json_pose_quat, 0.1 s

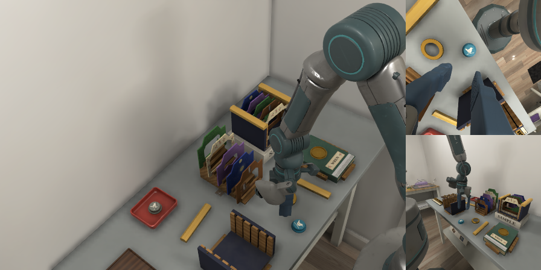R 404 37 101, -12 10 -99, -75 65 15, 44. Base. Camera -78 592 1159, 58 -38 -72, -61 -79 -8
{"arm": {"position": [0.404, 0.037, 0.101], "rotation": [0.032, 0.415, -0.907, -0.070], "gripper": 0.044}, "base": [0.000, 0.000, 0.000]}

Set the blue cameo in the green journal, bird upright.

{"arm": {"position": [0.372, 0.010, 0.072], "rotation": [0.035, 0.405, -0.911, -0.070]}}
